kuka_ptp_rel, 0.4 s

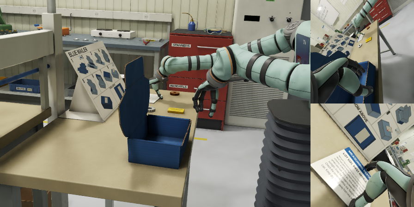R joints 63 33 -39 43 48 -61 46, 710 -310 803, 0 -13 -99, 99 -15 2, 81, tips 13 -23 97, 18 100 98, 3 101 99. L joints 28 81 -19 123 106 -67 10, 431 270 941, 1 0 -100, -64 77 0, 40, tips 12 -13 105, 18 -66 105, 3 -66 105. Torso joints 231. Base. Camera 434 1262 1255, 15 -95 -29, -98 -17 4

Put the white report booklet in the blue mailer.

R: PTP_REL {A1 -2.74, A2 1.80, A3 0.41, A4 6.46, A5 -0.34, A6 -3.00, A7 3.20}
R: SET_thumb({thumb_x -0.3, thumb_y -2.7, thumb_z -2.0})
R: SET_index({index_x 0.0, index_y -2.9, index_z 0.9})
L: PTP_REL {A1 0.17, A2 -0.09, A3 -0.11, A4 -0.06, A5 -0.02, A6 -0.11, A7 0.08}
L: GRIP(40.2)
